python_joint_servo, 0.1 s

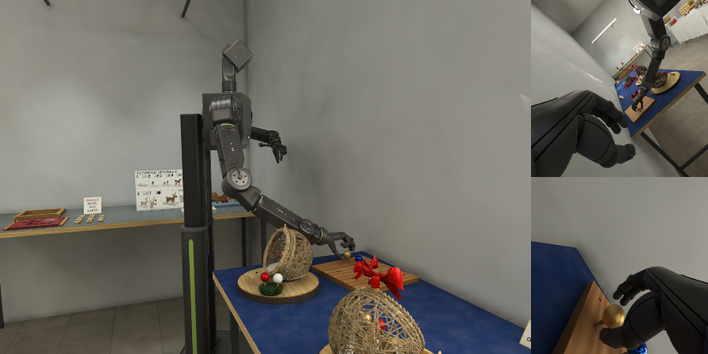R joints 9 29 -29 59 -19 18 30, 531 -263 49, 57 4 -82, 67 55 50, 40, tips 13 13 105, 20 65 105, 5 66 106, -9 34 55, -18 33 50. L joints 94 125 -114 126 -39 62 87, 242 332 365, 14 -40 -91, -31 85 -42, 22, tips 12 -22 104, 20 -56 106, 5 -57 105, -8 -34 56, -18 -33 50. Torso joints 912. Base. Camera 372 -1632 473, -10 99 -10, 99 10 -2
right.servo_j([0.151, 0.507, -0.500, 1.023, -0.336, 0.319, 0.525])
right.gripper.move(0.040)
right.move_thumb(0.013, 0.013, 0.105)
right.move_index(0.020, 0.065, 0.105)
right.move_middle(0.005, 0.066, 0.106)
right.move_ring(-0.009, 0.034, 0.055)
right.move_little(-0.018, 0.033, 0.050)
left.servo_j([1.646, 2.179, -1.996, 2.198, -0.678, 1.089, 1.520])
left.gripper.move(0.022)
left.move_thumb(0.012, -0.022, 0.104)
left.move_index(0.020, -0.056, 0.106)
left.move_middle(0.005, -0.057, 0.105)
left.move_ring(-0.008, -0.034, 0.056)
left.move_little(-0.018, -0.033, 0.050)
torso.move(0.912)
base.move(0.000, 0.000, 0.000)

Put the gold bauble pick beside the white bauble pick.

right.servo_j([0.152, 0.507, -0.500, 1.023, -0.336, 0.318, 0.525])
right.gripper.move(0.033)
right.move_thumb(0.013, 0.018, 0.105)
right.move_index(0.020, 0.060, 0.105)
right.move_middle(0.005, 0.060, 0.106)
left.move_index(0.020, -0.057, 0.106)
left.move_ring(-0.008, -0.034, 0.055)
